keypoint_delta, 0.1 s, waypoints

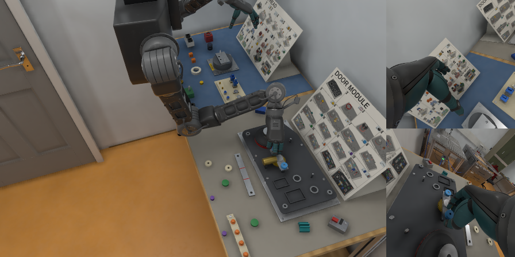R 245 1009 719, 1 100 -2, -11 -2 -99, 29, tips 14 24 125, 23 68 125, 6 68 125, -10 40 66. L 172 843 1312, 0 100 -1, -100 0 9, 96, tips 15 12 123, 21 -106 124, 4 -106 125, -13 -107 122. Base. Camera 1097, -6 77 64, 100 8 0

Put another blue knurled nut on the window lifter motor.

R498499498489500495514500505t500500500i500499500m500501500r500500499 L500500499499500499500500502t500500500 B499500500
